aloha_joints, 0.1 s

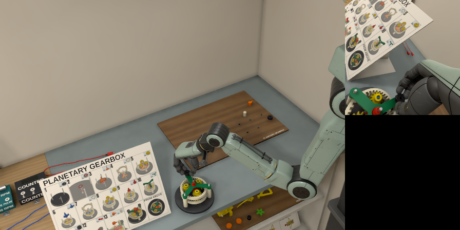R joints -52 6 116 -5 -85 7, 397 409 102, 1 0 -100, 72 69 1, 15, tips 17 38 148, 31 73 149, 7 72 149, -13 50 69. Torso joints 668. Base. Camera -620 694 1271, 75 -18 -64, -30 -95 -8
[-0.910, 0.108, 2.022, -0.091, -1.484, 0.126, 0.13, 0.017, 0.038, 0.148, 0.031, 0.073, 0.149, 0.007, 0.072, 0.149, -0.013, 0.050, 0.069, 0.668, 0.000, 0.000, 0.000]

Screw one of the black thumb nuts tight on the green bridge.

[-0.957, 0.112, 2.017, -0.205, -1.507, 0.286, 0.00, 0.022, 0.058, 0.142, 0.029, 0.066, 0.146, 0.007, 0.061, 0.145, -0.013, 0.051, 0.068, 0.668, 0.000, 0.000, 0.000]
